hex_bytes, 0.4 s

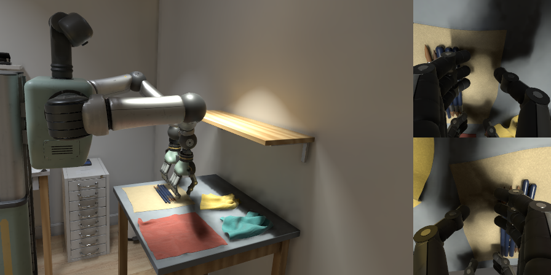R -68 524 1204, -4 100 1, -91 -3 -42, 34, tips 0 -27 145, 23 24 147, 0 25 147, -23 25 146. L -126 521 1336, -1 100 -4, 90 2 43, 33, tips 0 26 145, 23 -24 147, 0 -24 146, -23 -24 147. Base. Camera 560, 2 22 98, 100 -7 0

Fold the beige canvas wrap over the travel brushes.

8097EC84C800800800BC480080080080080080080080080080080080080C7F38578037F981DBC8800800800800800800800800800800800800800800800
